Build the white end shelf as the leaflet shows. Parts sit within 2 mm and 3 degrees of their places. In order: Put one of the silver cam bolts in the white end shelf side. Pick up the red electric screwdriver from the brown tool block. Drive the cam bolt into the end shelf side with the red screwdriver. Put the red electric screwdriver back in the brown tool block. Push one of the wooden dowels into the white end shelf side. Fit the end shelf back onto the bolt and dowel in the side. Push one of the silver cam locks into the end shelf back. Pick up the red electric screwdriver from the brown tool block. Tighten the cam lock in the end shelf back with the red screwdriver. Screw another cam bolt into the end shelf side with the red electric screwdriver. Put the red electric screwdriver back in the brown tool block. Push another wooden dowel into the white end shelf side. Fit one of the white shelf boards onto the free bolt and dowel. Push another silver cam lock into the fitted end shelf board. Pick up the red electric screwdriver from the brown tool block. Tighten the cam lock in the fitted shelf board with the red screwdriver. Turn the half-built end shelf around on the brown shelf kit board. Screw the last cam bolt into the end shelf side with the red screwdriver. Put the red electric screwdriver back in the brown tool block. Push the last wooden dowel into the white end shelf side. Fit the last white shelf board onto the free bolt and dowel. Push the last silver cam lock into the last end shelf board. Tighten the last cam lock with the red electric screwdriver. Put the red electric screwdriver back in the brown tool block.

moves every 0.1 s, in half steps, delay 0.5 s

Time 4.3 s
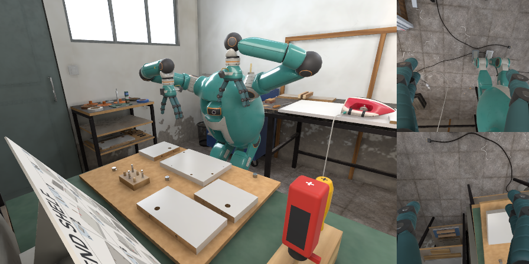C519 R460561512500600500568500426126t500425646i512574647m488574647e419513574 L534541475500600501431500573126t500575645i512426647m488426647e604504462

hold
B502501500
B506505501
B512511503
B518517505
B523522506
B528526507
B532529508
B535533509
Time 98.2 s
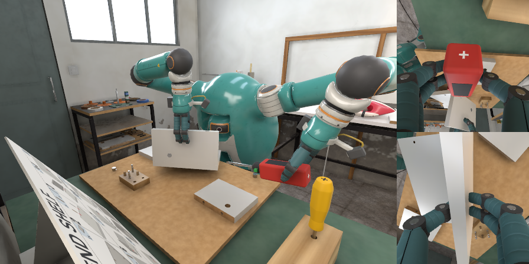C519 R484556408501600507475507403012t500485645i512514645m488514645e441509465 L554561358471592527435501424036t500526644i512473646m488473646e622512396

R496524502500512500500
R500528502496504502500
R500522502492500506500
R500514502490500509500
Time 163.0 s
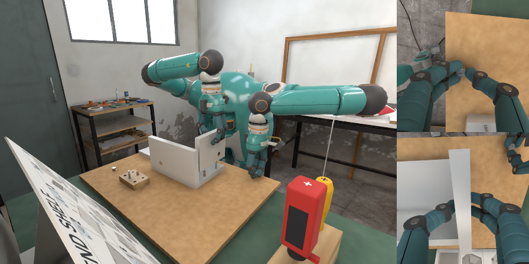C519 R508557408500600500577500436011t500486645i512514646m488514646e455509460 L546588405501600501437501422004t500511645i512492647m488489647e620528402

L515468489496512500500
L523460479492524500500
L524452469488536503500
Rt500526487 L520454461484546503500
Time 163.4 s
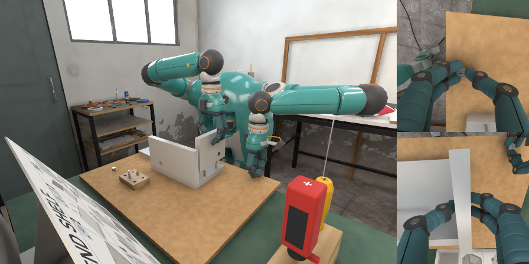C519 R508557408500600500577500436011t500486645i512514646m488514646e455509460 L546587405501600501437501422003t500511645i512492647m488489646e620528402

L512462459482550503500
L502470462482550501500
L496476462482550501500
L490480464482552503500
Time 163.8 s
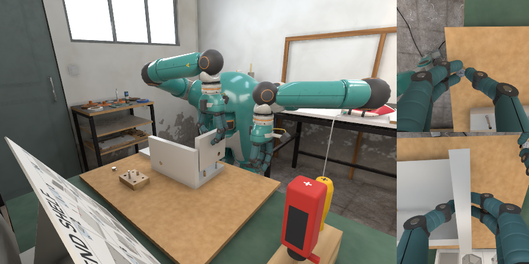C519 R508557408500600500577500436011t500485645i512514646m488514646e455509460 L550577399499600494422495437003t500511645i512492647m488489646e624523405

L486484467482552503500
L482486469484552503500
L480490467484552503500
L476492469482552503500e502494504
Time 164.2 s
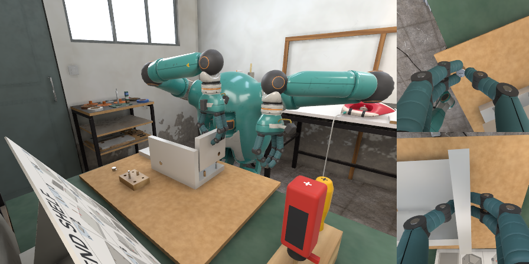C519 R508557408500600500577500436012t500485645i512514646m488514646e455509460 L550571390493598483405488471003t500511645i512492647m488489646e628520409

L472496471482550503500
L471496474482550503500
L469500476482552503500
L467502478482552503500
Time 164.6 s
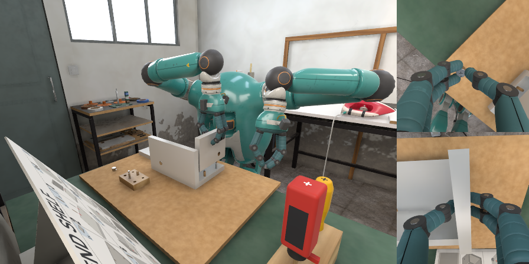C519 R508557408500600500577500436012t500485645i512514646m488514646e455509460 L546569383483596476402485511003t500511645i512492647m488489646e629519410

L463506480484550503500
L459508482484552503500
L457512486482552503500
L454516492482550503500
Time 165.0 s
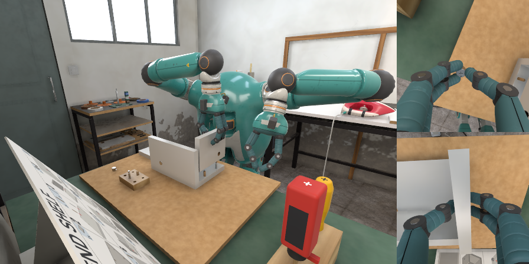C519 R508557408500600500577500436012t500485645i512514646m488514646e455509460 L540568378473592473411487544003t500511645i512492647m488489646e629520409

L450520501484548503500
L452522507486542503500
L460522510490532503500
L474516509494520500500e487506491
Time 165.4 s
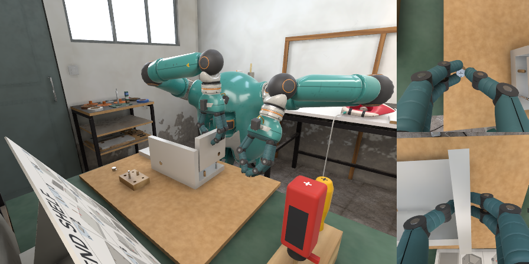C519 R508557408500600500577500436012t500485645i512514646m488514646e455509460 L530570374459588476439494579003t500511645i512492647m488489646e626523407

L488506507496508500500e494498496
hold
hold
hold
